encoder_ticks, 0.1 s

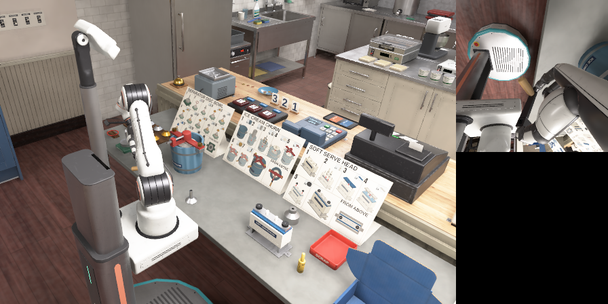R joints -70 37 86 -53 125 -26, 199 357 181, -41 -89 -19, 40 2 -92, 67, tips 21 8 177, 21 128 178, 9 64 90, -14 60 80, -31 59 72. Torso joints 510. Base. Camera -489 -956 1133, 59 61 -53, 74 -67 4
1252,2469,3031,1441,3475,1756,67,21,8,177,21,128,178,9,64,90,-14,60,80,-31,59,72,510,0,0,2048

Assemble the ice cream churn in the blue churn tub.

1195,2546,2932,1369,3532,1561,52,23,44,173,23,92,176,9,63,90,-14,60,80,-30,59,72,510,0,0,2048
